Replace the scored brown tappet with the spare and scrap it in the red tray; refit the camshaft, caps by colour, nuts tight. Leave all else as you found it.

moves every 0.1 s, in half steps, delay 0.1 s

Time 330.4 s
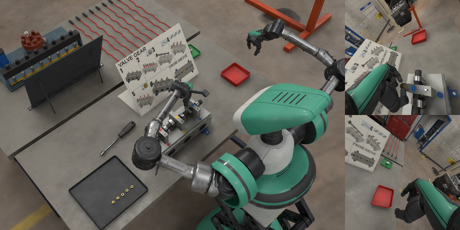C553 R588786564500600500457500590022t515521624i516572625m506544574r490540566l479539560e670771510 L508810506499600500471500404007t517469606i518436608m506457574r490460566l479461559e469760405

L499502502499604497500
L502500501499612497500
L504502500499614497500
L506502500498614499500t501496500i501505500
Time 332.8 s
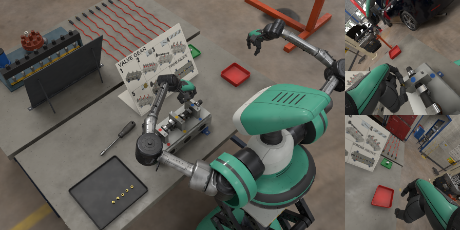C553 R588786564500600500457500590022t515521624i516572625m506544574r490540566l479539560e670771510 L507810506499600499439498421000t517465606i520445608m506456564r490459557l478459552e470758407

L501496498503412499500r500498499e519422477
L501496496502414501500
L503496497502412501500
L503498497499408502500
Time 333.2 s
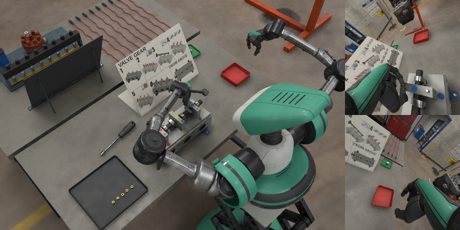C553 R588786564500600500457500590022t515521624i516572625m506544574r490540566l479539560e670771510 L507810506500600499492499400000t517465606i520445608m506455563r490457556l478459551e473747405

L503498497499398502500
L503498497501388503500
L505496498501386503500
L504496500499386502500
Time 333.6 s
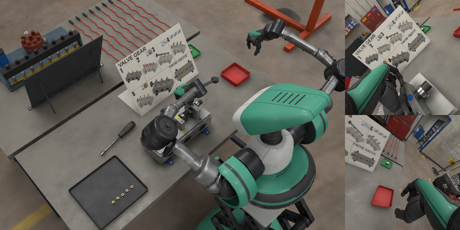C553 R588786564500600500457500590022t515521624i516572625m506544574r490540566l479539560e670771510 L507810505501600500569500428000t517465606i520445608m506455563r490457556l478459551e486735417

L504498500499386504500e558514586
L504498500499386504500
L504498500499386502500e559528576
L506498500499388502500t502496498i500504497e548548571
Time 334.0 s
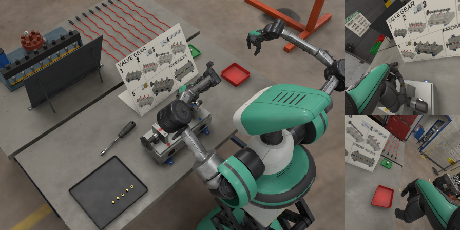C553 R588786564500600500457500590022t515521624i516572625m506544574r490540566l479539560e670771510 L508810505500600501600500503000t517465606i520445608m506455563r490457556l478459551e498739434

L506498502500388500500t500499500i500501500e525578565
L504498501500408500500t500501500i500499500
L503500499498450499500t500502500
L503500499498506499500t500503500i500499499e492516504
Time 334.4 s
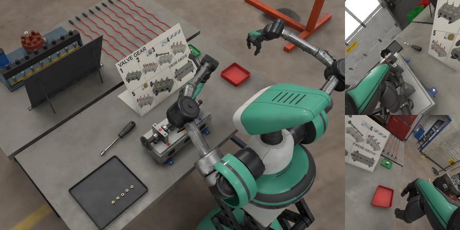C553 R588786565500600500457500590022t515521624i516572625m506544574r490540566l479539560e670771510 L508810505500600501573500568001t516466606i520443609m506455563r490457556l478459551e503751443

L501500498500564500500t500503500i500498499e472484477
L498500499500600500500t500504500i499493499m500501504r500501502l500501502
L498498499500610500500t501501500i499493499m500500506r500502506l500502505e454456440
L498498499498612499500i498496499m500500506r500501504l500501504
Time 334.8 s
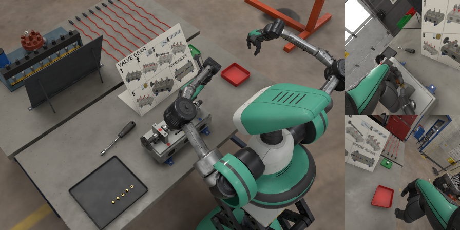C553 R588786564500600500457500590022t515521624i516572625m506544574r490540566l479539560e670771510 L508810505500600500597500525008t516470606i519438608m506456565r490458557l478459552e495745435

L498498499500612500500i499500500m500500506r500503504l501502503
L497498501501612498500m500501505r500502504l501501504
L497498501501612498500
L499498502501612498500m500500502l500499503
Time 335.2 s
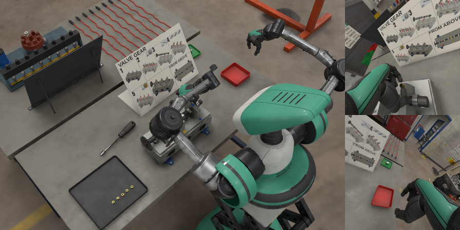C553 R588786564500600500457500590022t515521624i516572625m506544574r490540566l479539560e670771510 L508810506500600499583500444008t517469606i518436608m506457573r490461563l479462557e481745419

L499500502501612498500r500499501e447532425
L497500501501608498500r500499501l500500501
L497500501501600498500r500499501
L497500503501592496500r500500501
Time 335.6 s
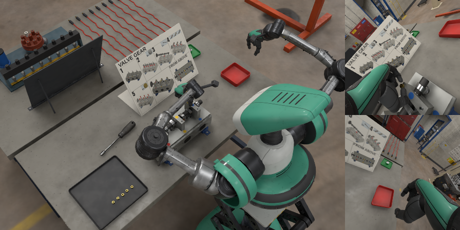C553 R588786564500600500457500590022t515521624i516572625m506544574r490540566l479539560e670771510 L508810506499600499526499403007t517469606i518437608m506456574r490460565l478461559e473751408

L499500504501588496500
L499500504501588498500e488566510
L499500504499594497500e496584533
L499502502499604497500
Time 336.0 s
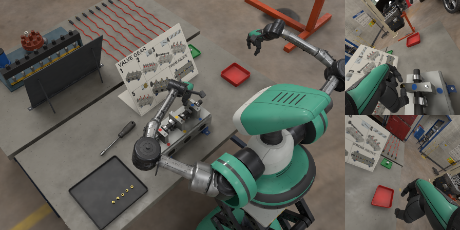C553 R588786564500600500457500590022t515521624i516572625m506544574r490540566l479539560e670771510 L508810506498600500452499412007t517469606i518437608m506456574r490460566l478461560e469767408

L502502501499610497500
L504500501499612497500
L504500500498614499500t500496501i500505500
L504502500500614500500e568494598
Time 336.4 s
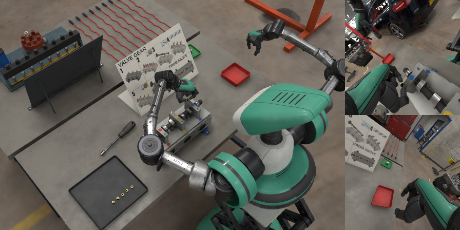C553 R588786564500600500457500591022t515521624i516572625m506544574r490540566l479539560e670771510 L508810506500600500403500474007t517469606i518437608m506456574r490460566l478461560e477775425

L505500498498604499500t500496500i500505500
L503498497497582501500i500505500
L503498497499566502500t500503500i501505500
L503500497499558502500t500502499i500501499e552476545
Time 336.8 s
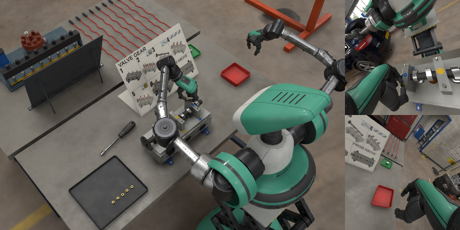C553 R588786565500600500457500590022t515521624i516572625m506544574r490540566l479539560e670771510 L509810506501600501409500542001t517465607i518442609m506456574r490460566l478461560e490773440

L501500498499544504500t501498498i501503497m500500499r500500499l501500499e542464531
L498498499499522504500t501494497i501505496m500500497r500500497l501500497
Lt501493497i501506496
Lm500500497r500500497l501500497
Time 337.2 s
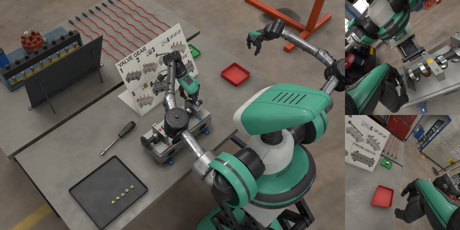C553 R588786564500600500457500590022t515521624i516572625m506544574r490540566l479539560e670771510 L509810506500600500423500564001t518466606i519444607m506456573r490460565l479461559e495768443

Lt500493498i501507497m500500497r500500497l501499497
L498498499500474500500m500500497
L497498501500430500500t500494497m500500497r500500497l500500498e440502450
L496500500500398500500i502508496m500500497l500500498
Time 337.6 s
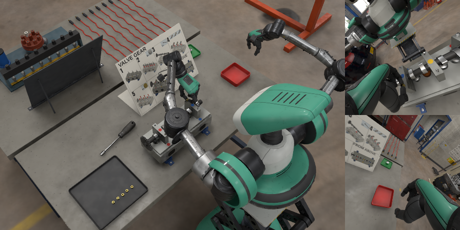C553 R588786565500600500457500590022t515521624i516572625m506544574r490540566l479539560e670771510 L509810506499600500415499553000t517465606i519444608m506456568r490460561l479460555e490769439

L496498500500388500500m500500497r500499497l500500498e415498408
L496498500503386499500
L496496499503386499500t502493497m500500497l500499499e435482394
L496496499503386499500
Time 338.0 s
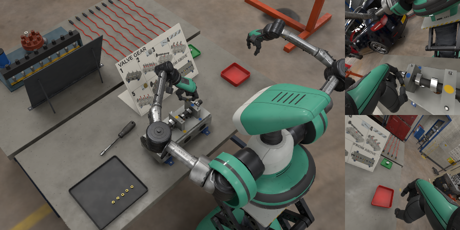C553 R588786564500600500457500590022t515521624i516572625m506544574r490540566l479539560e670771510 L508810507498600499401498485000t517464605i520445608m506456565r491460558l479460553e477768425

L496496499503388499500i500508496m500499498r499499499l500499499e470456416
L499496497503394499500e487436433
L501496498503404499500e505422453
L501496498503410499500t501493497r500498499l500499499
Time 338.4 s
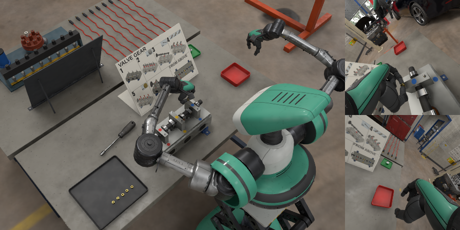C553 R588786564500600500457500590022t515521624i516572625m506544574r490540566l479539560e670771510 L507810506499600499451499413000t518464606i519445608m506455563r490459557l478459552e471755406

L501496498502412501500
L503496497502412501500
L503498497500410500500
L503498497499400502500
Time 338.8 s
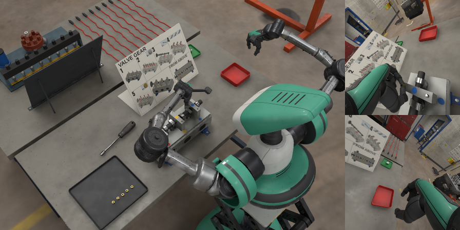C553 R588786564500600500457500590022t515521624i516572625m506544574r490540566l479539560e670771510 L507810506500600500513500401000t517465606i519445608m506455563r490457556l478458551e477741407

L503498497499390502500
L505498498501386503500e568464575
L504496500500386504500
L504498500499388504500e558512586
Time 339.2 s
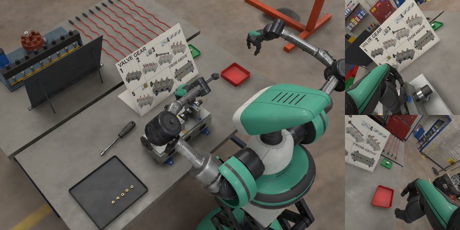C553 R588786564500600500457500590022t515521624i516572625m506544574r490540566l479539560e670771510 L508810505501600500581499441000t517465606i519445608m506455563r490457556l478458551e490734421

L504498500499388502500
L504498500499386502500
L504498501499386502500t501495498i501505497
L506498502499386502500t500499499i500501499e529572564
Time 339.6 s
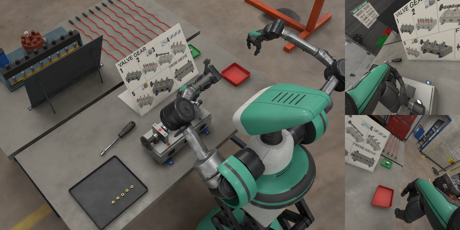C553 R588786564500600500457500590022t515521624i516572625m506544574r490540566l479539560e670771510 L508810505500600501600500509000t517465606i519445608m506455563r490457556l478458551e498739433

L506498502500400500500t500501500i500499500e514582554
L503500499498442499500t500502500i500500499
L501500498498494499500t500503500i500499499e496516505
L501500498500550500500t501503500i500498499e481484482
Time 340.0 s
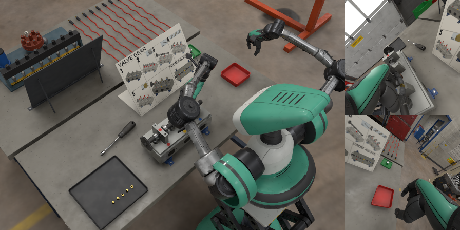C553 R588786565500600500457500590022t515521624i516572625m506544574r490540566l479539560e670771510 L508810505500600500572500569002t516466606i518443609m506455563r490457556l478458551e502751443

L500500500500588500500t500505500i499493499m500501503r500501502l500501501
L498498499500604500500t501502500m500501507r500503503l501503503e458460448
L498498499498606499500i500496500m500502507r500501505l500501504
L498498499498606499500i500500501m500500506r500501504l500501503
